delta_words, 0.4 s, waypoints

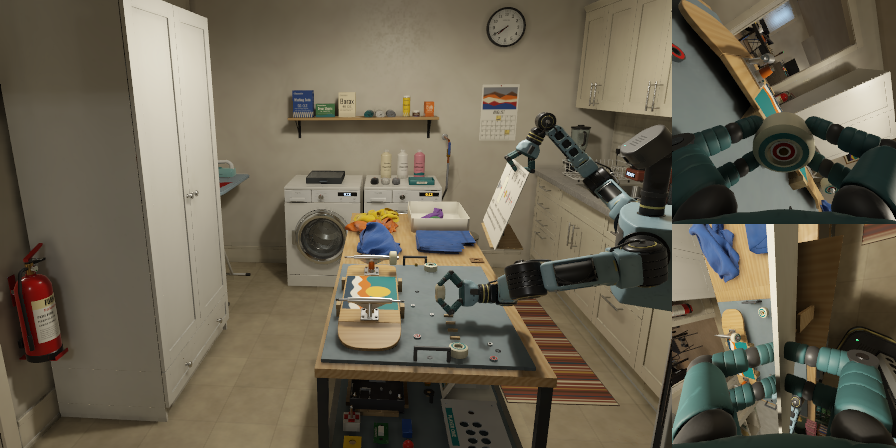R 686 327 1910, -43 90 8, 89 43 -16, 0, tips 19 -7 107, 19 5 107, -19 6 107, -19 -7 108. L 309 633 1474, -100 0 10, 4 -89 45, 35, tips 19 26 111, 19 -26 111, -19 -25 111, -19 25 111. Base. Camera 738, 0 26 96, 100 1 0

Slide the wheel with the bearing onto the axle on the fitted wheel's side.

R up 1 near 1 tipaway 0t500510490i500487490m500487490r500516482 L near 1 tipaway 0 close 15t500492497i500514493m500513494r500487494 B470574500
